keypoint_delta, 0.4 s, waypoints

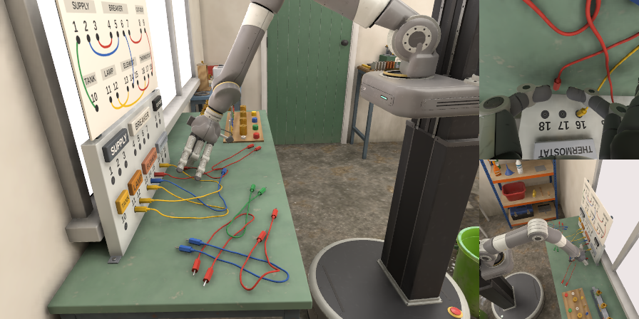R -194 450 981, -51 85 -13, 13 -8 -99, 22, tips 0 -24 158, 30 125 157, 0 22 160, -30 125 157. Camera 479, -2 41 91, 100 4 0

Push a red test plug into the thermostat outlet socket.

R491523494500501513496501503t500500500i500501499m500500500r500500500
